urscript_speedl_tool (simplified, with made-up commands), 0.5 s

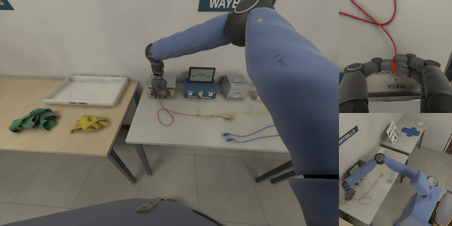R -71 596 714, 1 100 5, -98 0 19, 4, tips 0 -16 157, 15 6 160, -15 14 160. Base. Camera 637, 0 73 68, 100 0 0

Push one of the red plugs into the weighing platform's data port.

speedl(in_tool([-0.014, 0.000, 0.005, 0.00, 0.01, 0.00]), a=5)
rq_move(255)
set_thumb([0.000, 0.000, 0.000])
set_index([0.000, 0.000, 0.000])
set_middle([0.000, 0.000, 0.000])
set_base([0.000, 0.000, 0.000])
